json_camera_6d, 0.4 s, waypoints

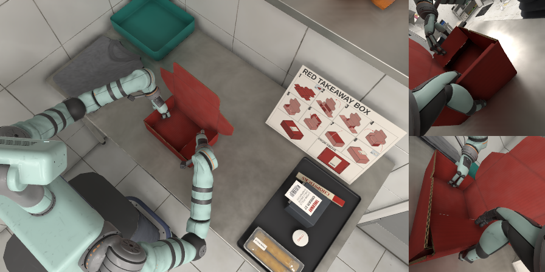R -13 38 1196, 1 26 97, -4 -96 26, 63, tips 13 2 105, 18 76 105, 4 80 105. L -185 -91 1311, -7 34 94, -76 -63 17, 4, tips 13 -31 103, 18 -47 104, 3 -49 103. Base. Camera 1185, 1 -40 -92
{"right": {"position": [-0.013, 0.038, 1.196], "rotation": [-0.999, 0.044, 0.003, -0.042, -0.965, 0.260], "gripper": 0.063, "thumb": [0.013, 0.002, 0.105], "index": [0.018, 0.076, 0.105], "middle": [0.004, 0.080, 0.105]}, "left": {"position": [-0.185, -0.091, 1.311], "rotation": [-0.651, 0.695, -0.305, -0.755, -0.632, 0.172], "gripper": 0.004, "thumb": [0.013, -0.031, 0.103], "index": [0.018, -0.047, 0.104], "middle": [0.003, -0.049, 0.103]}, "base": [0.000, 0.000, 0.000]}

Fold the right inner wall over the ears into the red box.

{"right": {"position": [-0.013, 0.046, 1.215], "rotation": [-0.949, 0.299, -0.099, -0.315, -0.900, 0.301], "gripper": 0.015, "thumb": [0.014, 0.033, 0.101], "index": [0.017, 0.053, 0.103], "middle": [0.004, 0.060, 0.103]}, "left": {"position": [-0.186, -0.089, 1.316], "rotation": [-0.652, 0.695, -0.303, -0.755, -0.633, 0.172], "gripper": 0.001, "thumb": [0.016, -0.051, 0.095], "index": [0.017, -0.036, 0.100], "middle": [0.003, -0.047, 0.103]}, "base": [0.000, 0.000, 0.000]}
